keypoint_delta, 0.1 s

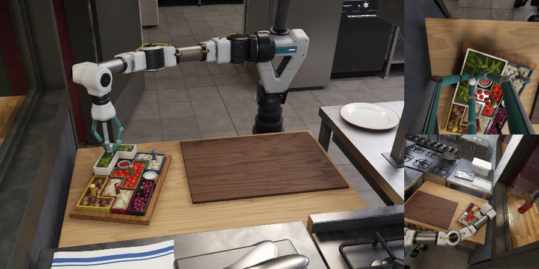R -340 818 1261, 2 100 3, 94 -1 -34, 8, tips 0 -9 199, 10 6 199, -8 6 199. Base. Camera 1683, 0 51 86, 100 0 0

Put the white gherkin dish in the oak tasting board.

R499517500488500506514500496t500520492i472484486m526484486 B500500500
